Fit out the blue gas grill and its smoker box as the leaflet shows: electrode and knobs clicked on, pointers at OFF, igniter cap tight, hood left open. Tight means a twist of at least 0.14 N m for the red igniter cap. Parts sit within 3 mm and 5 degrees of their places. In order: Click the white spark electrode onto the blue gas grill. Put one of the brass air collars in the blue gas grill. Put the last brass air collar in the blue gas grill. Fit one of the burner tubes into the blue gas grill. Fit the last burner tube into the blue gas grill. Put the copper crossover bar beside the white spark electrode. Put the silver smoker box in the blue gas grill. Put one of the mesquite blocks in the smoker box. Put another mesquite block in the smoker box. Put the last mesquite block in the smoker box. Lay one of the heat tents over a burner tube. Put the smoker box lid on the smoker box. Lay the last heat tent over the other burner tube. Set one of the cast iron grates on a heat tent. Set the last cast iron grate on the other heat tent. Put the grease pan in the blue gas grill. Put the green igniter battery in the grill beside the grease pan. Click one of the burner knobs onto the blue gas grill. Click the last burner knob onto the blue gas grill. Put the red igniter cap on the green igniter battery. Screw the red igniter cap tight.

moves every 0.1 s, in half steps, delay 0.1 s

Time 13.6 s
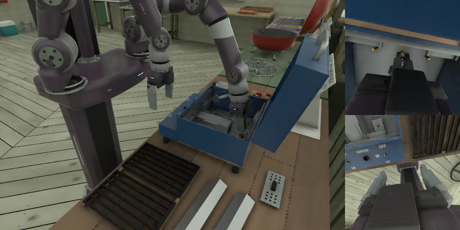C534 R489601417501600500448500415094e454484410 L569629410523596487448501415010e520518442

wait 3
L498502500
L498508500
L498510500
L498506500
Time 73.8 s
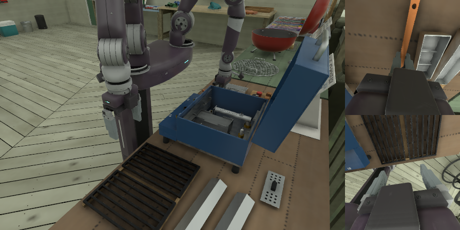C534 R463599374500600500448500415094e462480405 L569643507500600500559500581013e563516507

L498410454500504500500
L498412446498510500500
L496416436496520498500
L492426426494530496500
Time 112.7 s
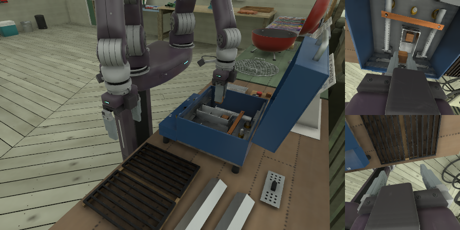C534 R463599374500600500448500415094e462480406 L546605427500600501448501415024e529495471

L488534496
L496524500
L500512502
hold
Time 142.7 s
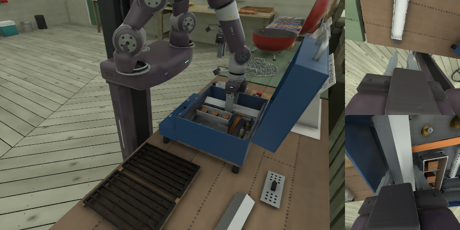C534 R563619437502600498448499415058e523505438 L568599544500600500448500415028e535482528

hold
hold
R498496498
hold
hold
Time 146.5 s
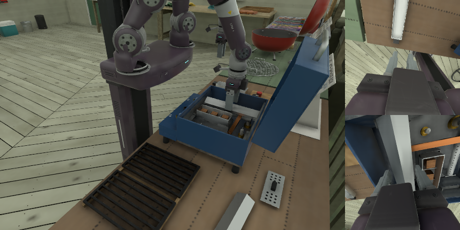C534 R563615437502600499448500415068e521503437 L568599544500600500448500415028e535482528

R456450452496470494500
R442454436496462490500
R436460430496458490500
R432472428496458492500
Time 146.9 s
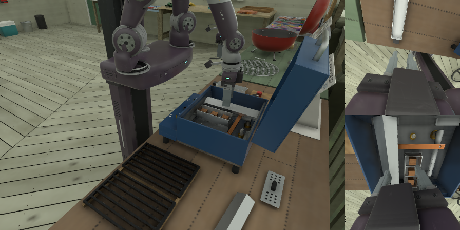C534 R554605426509600498468501405068e511492433 L568599544500600500448500415028e535482528

R432478428496458490500
R430482428498458490500
R430484428498458490500
R434488434498460492500
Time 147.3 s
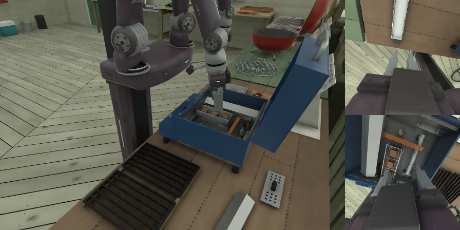C534 R539600411517599501499501400068e498485424 L568599544500600500448500415028e535482528

R444490442500466492500
R457492457500476494500
R471496473500484498500
R486498486
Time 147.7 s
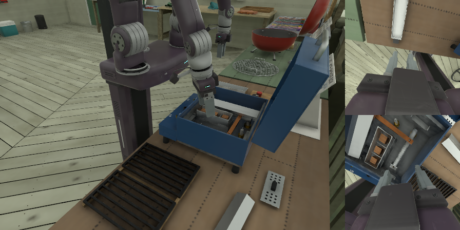C534 R529598400522597505522500402068e486484419 L568599544500600500448500415028e535482528

hold
R498500500498500500500
hold
hold
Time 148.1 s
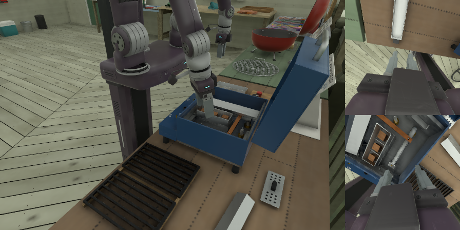C534 R528598399522597505524500403068e485485419 L568599544500600500448500415028e535482528

B501500500
B508496500
B522490500
B536484499
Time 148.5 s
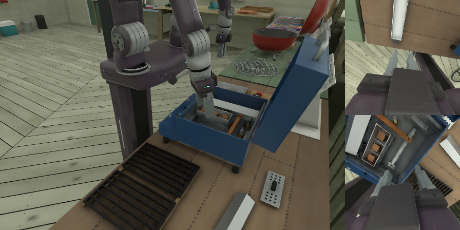C534 R529598398522597504524499403068e486484418 L569599542501600499448500415028e535482527

L506500488502500502500 B545480499
B548479499
B545480499
B536484500
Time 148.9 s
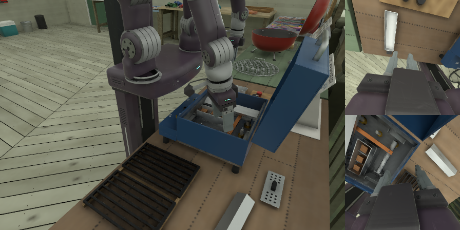C534 R541599379521598505524500403068e497485401 L582599523500600500448500415028e547482511

B522490500
hold
hold
hold
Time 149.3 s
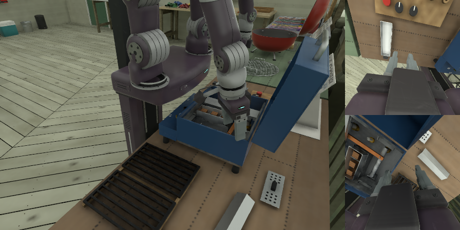C534 R546598372522598505524500403068e503484393 L586599516500600500448500415028e553482502

hold
hold
hold
hold
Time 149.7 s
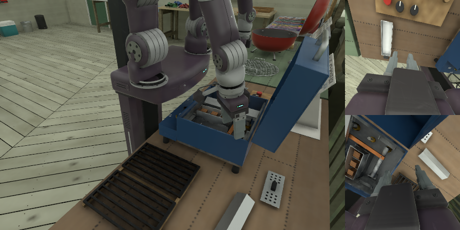C534 R546598372522598505524500403068e503485392 L586599517500600500448500415028e553482502

hold
R506506486500492496500
R517518467502482494500
R528530447504472492500
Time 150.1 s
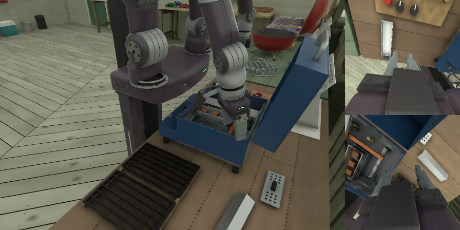C534 R547599370523597506528499404068e504485391 L586599517500600500448500415028e553482502

R538538433504464488500
R550546434507460484500
R560550440507458484500
R572550454507460484500
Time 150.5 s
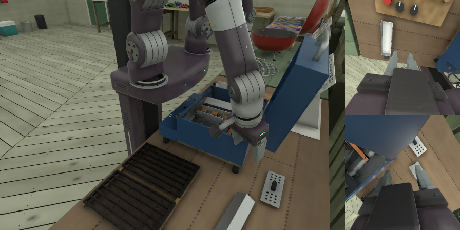C534 R556608357527595518552501415068e510497379 L586599517500600500448500415028e553482502

R581550469509462484500
R589550483508466486500
R588550495508468488500
R572554510502468494500
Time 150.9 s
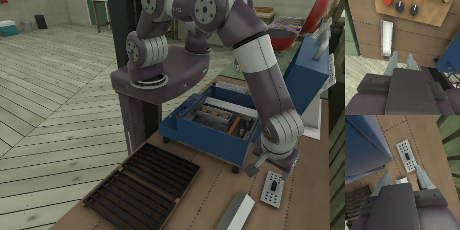C534 R574619351528590532574501433068e522515367 L586599517500600500448500415028e553482502

R551556524496470498500
R527550527494480500500
R507542520494490502500
R500530512
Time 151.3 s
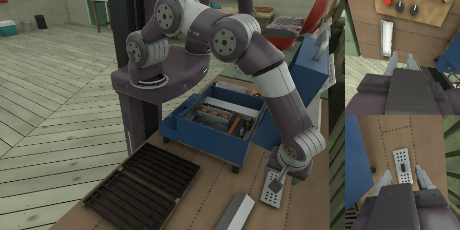C534 R583631355521591536585501448068e533530366 L586599517500600500448500415028e553482502

R498520504
R498510500
hold
hold
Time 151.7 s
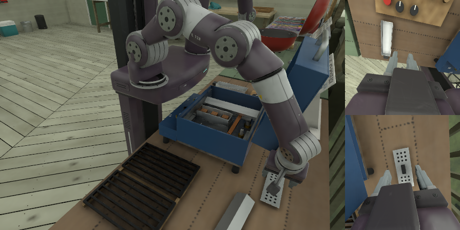C534 R583635356521591535586500448068e534533366 L586599517500600500448500415028e553482502

hold
hold
R500508502500500500464
R500516502
R500518502
